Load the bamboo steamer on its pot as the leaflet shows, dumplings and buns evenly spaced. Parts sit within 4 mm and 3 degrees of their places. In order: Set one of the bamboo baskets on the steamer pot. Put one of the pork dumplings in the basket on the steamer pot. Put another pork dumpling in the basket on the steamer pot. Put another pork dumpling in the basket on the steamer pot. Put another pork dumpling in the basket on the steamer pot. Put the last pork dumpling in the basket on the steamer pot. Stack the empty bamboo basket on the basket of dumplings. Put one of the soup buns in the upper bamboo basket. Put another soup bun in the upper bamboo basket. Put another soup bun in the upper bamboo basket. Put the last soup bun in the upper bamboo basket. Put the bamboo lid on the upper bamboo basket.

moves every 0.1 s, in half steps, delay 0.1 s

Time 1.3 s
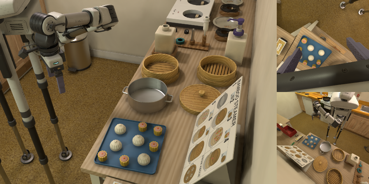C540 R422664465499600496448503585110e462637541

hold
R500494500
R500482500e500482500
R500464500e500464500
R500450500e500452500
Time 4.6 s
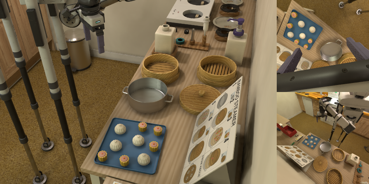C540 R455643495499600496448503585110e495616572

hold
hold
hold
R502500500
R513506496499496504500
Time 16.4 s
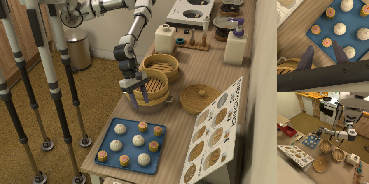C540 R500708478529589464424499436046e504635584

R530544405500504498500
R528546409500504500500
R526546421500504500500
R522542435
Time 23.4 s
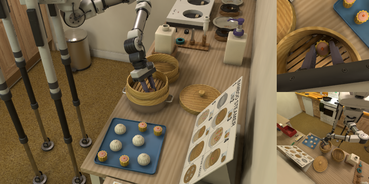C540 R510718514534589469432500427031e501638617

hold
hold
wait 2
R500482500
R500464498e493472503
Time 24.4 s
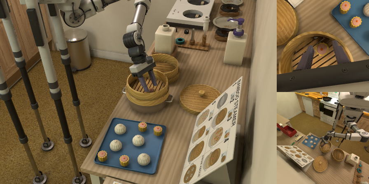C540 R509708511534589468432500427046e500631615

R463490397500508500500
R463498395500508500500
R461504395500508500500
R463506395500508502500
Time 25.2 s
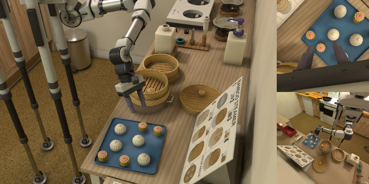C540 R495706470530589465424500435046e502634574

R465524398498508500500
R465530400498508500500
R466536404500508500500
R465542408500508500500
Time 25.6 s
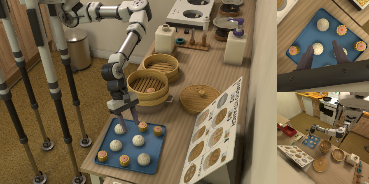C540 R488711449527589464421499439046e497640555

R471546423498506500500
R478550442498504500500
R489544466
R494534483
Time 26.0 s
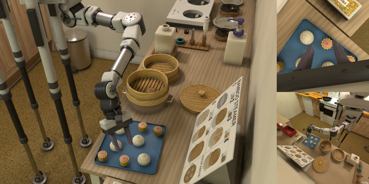C540 R482718434526589463418499442046e490648540

R499518494
hold
hold
hold
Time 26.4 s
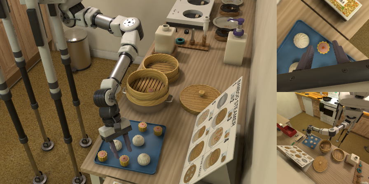C540 R481724431525589462418499443046e489651537

R504518501500502500500
R506536501
R504548503
R500546500
R498540500
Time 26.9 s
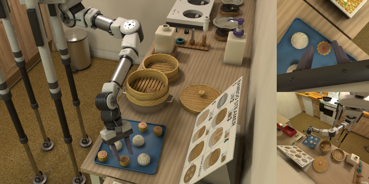C540 R482730431525589462417499444046e489654537

R500530500
hold
hold
R500500500
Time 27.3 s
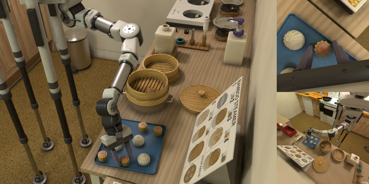C540 R482736431525589462417499444046e488658536

hold
hold
R500500500500500500484
hold
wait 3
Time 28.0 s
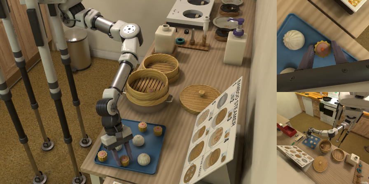C540 R482736431525589462417499444036e488658536

hold
hold
hold
R500482500
R501464504
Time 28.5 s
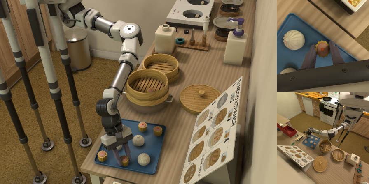C540 R482736431525589462417499444032e488658536

R511442524500496500500
R521434550500492500500
R532434572500488500500
R536440586500484500500e537444574
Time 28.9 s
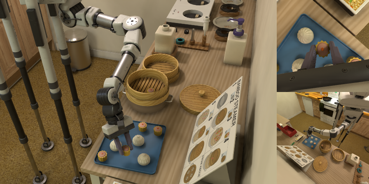C540 R484725438527589463419499441031e492652541

R539448593502482500500
R540452597502484500500
R542456597502484500500
R542458599500484500500
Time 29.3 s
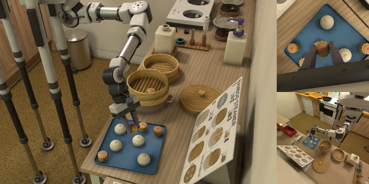C540 R492714456531589466427500432031e499642557

R542460599500482500500
R542460599500482500500
R542464599502482500500
R542466599502482500500
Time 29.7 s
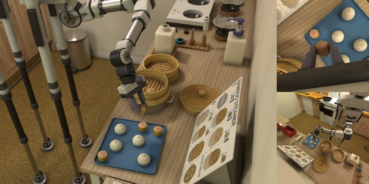C540 R500706477535589470435499424031e502634576

R543468602502482500500
R543470602500482500500e489468598
R543474604500482500500e485476599
R541478603500482500500e489508603
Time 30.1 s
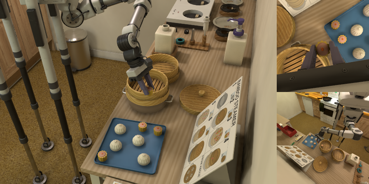C540 R509700497538589475445500416031e502628596

R543484604502482500500e487518601
R543492602502484500500e480512596
R539502591500486500500
R529516575500488500500
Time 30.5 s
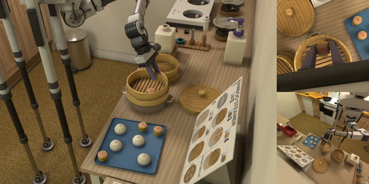C540 R517697518541589480455500411031e499629616

R519524547500490500500
R509528524
R503518507
hold
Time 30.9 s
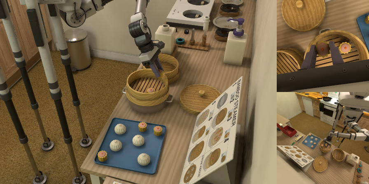C540 R520702527542589482460500408031e496631625

hold
hold
R502516500
R502534500
R502548500
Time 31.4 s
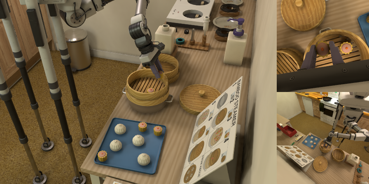C540 R520704527542589482460500408031e496632625

R500552498
R500550498
R498542500
R498530502
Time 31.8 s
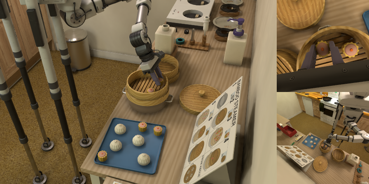C540 R521714527542589482460500408031e498638624

R498522500
R500512500
hold
hold
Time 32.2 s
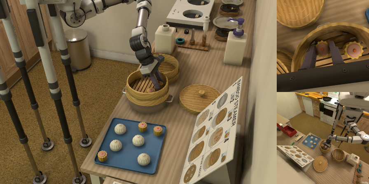C540 R521718527542589482460500408031e499641624

hold
R500500500500500500515
hold
hold
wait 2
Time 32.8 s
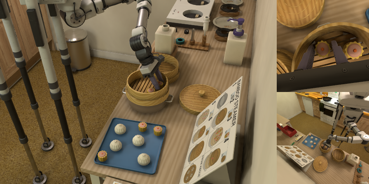C540 R521718527542589482460500408046e499641624

hold
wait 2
R500480500
R501460496
R499438478502506502500
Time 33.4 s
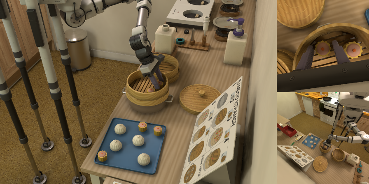C540 R521715527542589482460500408046e498640624

R497432453502514502500
R494446420501526504500e513470443
R491470396503532505500e522488420
R490490381503536505500
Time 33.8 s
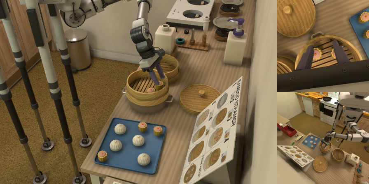C540 R520704515537590478449500414046e499634618

R486504381503538505500
R487516383503538505500
R489526385503536505500
R488542391503534505500
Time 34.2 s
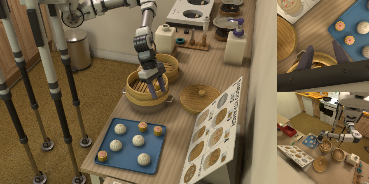C540 R517705491527592472429500430046e504637599

R489558401504530503500
R493570424504524503500
R496574449502516500500
R498562475500508500500
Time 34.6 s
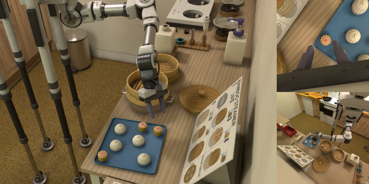C540 R516717473519594470417500445046e505646580

R498544490
R500522498
hold
hold
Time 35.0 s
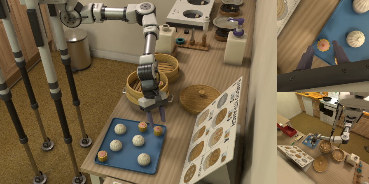C540 R516725471519593470415500447046e505652576

hold
R504518499
R507536497500502500500
R504548499
R502546500
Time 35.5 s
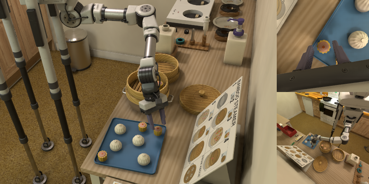C540 R516729470518593470415500447046e505654576

R500540500
R500528500
R500516500
hold
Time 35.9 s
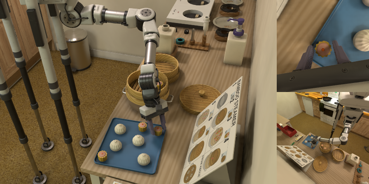C540 R517736470518593470415500447046e505658575

hold
hold
R500500500500500500484
hold
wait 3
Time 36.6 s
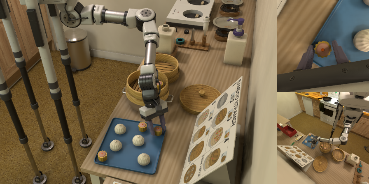C540 R516737470519593470415500447037e505658575

hold
hold
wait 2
R500482500
R500462500
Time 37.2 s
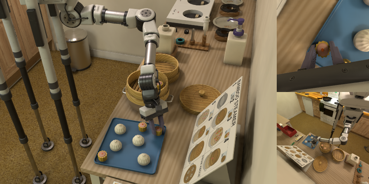C540 R516737470518593470415500447032e505658575

R500432502
R499414508500498500500
R495402521500496500500
R488404539500494500500
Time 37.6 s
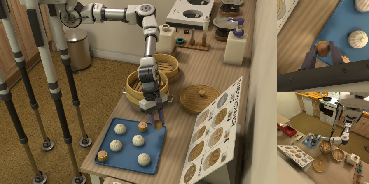C540 R516725471519593469415500447031e505652576

R481416560500492500500
R477428575500488500500
R472444589502486500500
R472456595502486502500
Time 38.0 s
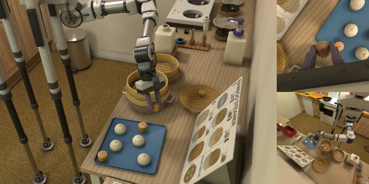C540 R513709480520593470418500443031e505641588

R469470600500486502500
R468478602500484500500
R466486606502484500500
R468490604502484502500
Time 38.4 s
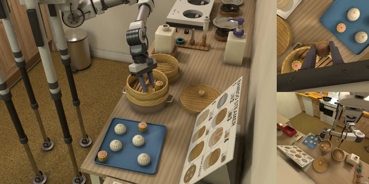C540 R506700502524593473425500434031e502634606

R468498604500484502500
R468502602500484502500
R470508593500486500500
R474512577502488500500
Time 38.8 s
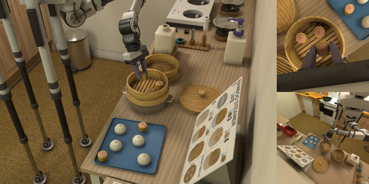C540 R499699523526593476433499426031e496630625

R482516554502492500500
R489514533
R496510516500498502500
hold
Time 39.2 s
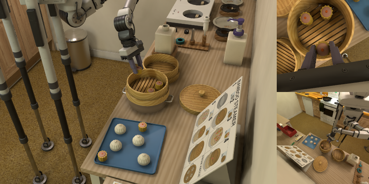C540 R495702535528594478437500422031e490630635

hold
hold
R500516500
R500534500
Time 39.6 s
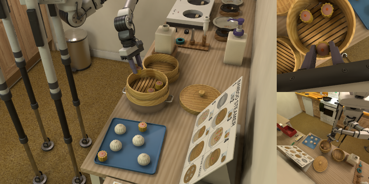C540 R495703535527594478437499422031e490631636

R500548500
R500552498
R498548500
R498542500
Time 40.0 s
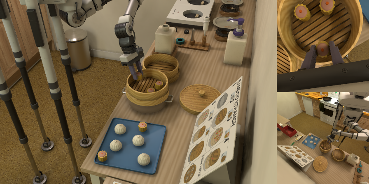C540 R495712535527594478437499422031e492635635

R500530500
R500522500e505506495
R500512500
hold
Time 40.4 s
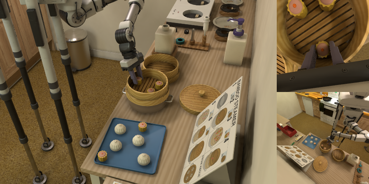C540 R495718535527594478437499422031e494639634

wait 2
R500498500500500500515
hold
R500500500
hold
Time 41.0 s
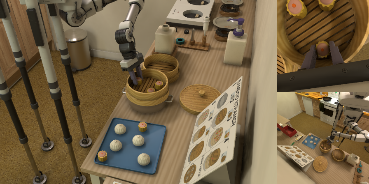C540 R495718535527594478437499422036e494639633

hold
hold
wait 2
R500482500
R500460498
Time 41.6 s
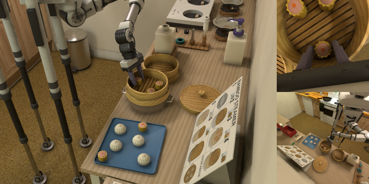C540 R495718535527594478437499422046e494639633

R498434490500502500500
R492424474500504500500
R479438440500510498500
R467466410498516498500
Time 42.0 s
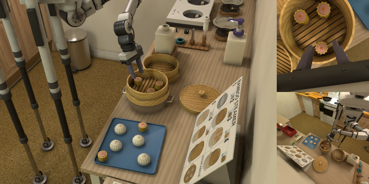C540 R494705532527594477436499423046e493632633

R459488393498520498500
R460496391498520498500
R460502391498520498500
R458506389498520500500
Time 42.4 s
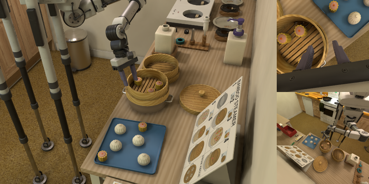C540 R486702510525593473426500432046e500631612

R458510391498520500500
R458512391496520497500
R459514393496520497500
R459516393496520499500
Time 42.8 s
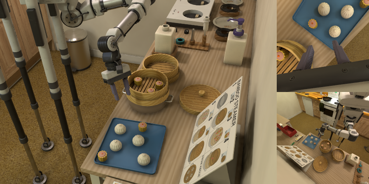C540 R478704488522592468418500443046e504633589

R459518393496520499500
R459522393496520497500
R459526393498520498500
R459530393498520500500
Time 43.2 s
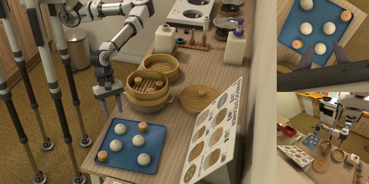C540 R470708466518592464411500455046e502638568

R461536397496520499500
R462542401496520499500
R468546416496516499500
R476550434498512500500
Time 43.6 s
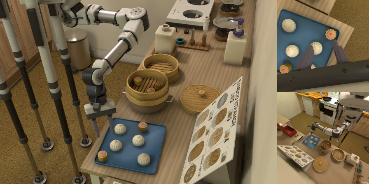C540 R462716445513591461405500468046e495645549

R486544457498508500500
R493536479
R499520494
hold
